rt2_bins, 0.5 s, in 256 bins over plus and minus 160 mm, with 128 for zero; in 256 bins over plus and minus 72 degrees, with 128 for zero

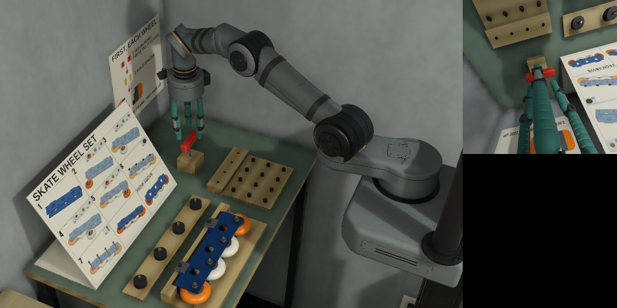R 692 -107 143, -2 0 -100, -49 87 1, 52. Base. Camera -27 1135 1304, 32 -68 -66, -90 -43 1

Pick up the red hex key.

0 132 125 125 129 128 130 151 128 128 128
